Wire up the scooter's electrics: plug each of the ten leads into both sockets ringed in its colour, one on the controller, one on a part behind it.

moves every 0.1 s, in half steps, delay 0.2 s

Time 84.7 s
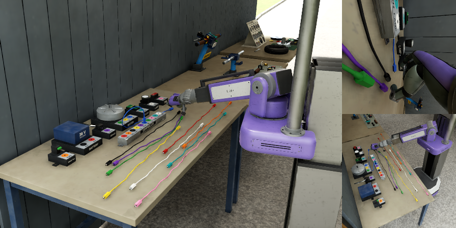C521 R508690766521567571409488539035t515510613i515585614m506536587r491531578l482532569e538648703

R493490500493496510500
R494492498494496508500
R496494499496496505500
hold
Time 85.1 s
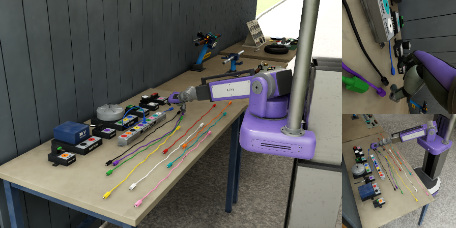C521 R506688766514572568408484536035t515510613i515585614m506536587r491531579l482532570e539646705

hold
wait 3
R498500499
hold
hold
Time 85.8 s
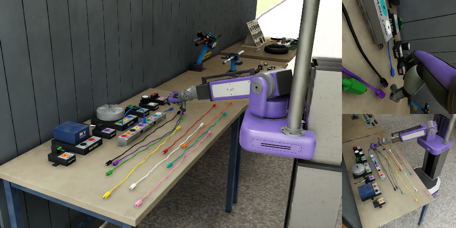C521 R506688766512573567408483535035t515510613i515585614m506536587r491531579l482532570e540645706

hold
R499502502t500496506i500504505
R496504502497500498500t500494509i500504509
R492506504496500495500t498492507i500505506
R492508504498500493500t500494504i500506502
